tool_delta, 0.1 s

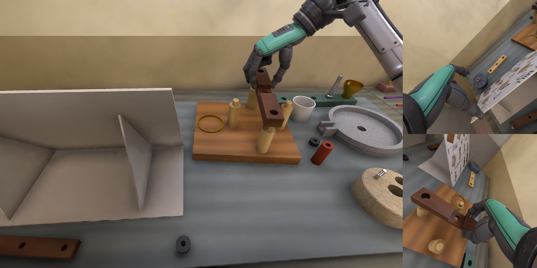R 164 229 432, 0 100 0, -100 0 5, 30, tips 17 24 124, 24 69 126, 7 69 125, -10 43 56, -22 42 51. L -371 39 215, 0 100 0, -10 0 -99, 96, tips 15 12 123, 24 -105 124, 6 -106 125, -10 -40 66, -21 -39 60. Base. Head -4 29. Camera 385, 1 70 72, 100 -2 0

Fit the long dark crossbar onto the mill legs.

R500500502500502500485t503525492i499486497m499489496r500500500l500500500 L500500500t500500500i499500500m500500500r500499501l501501500 B500500500 E500501
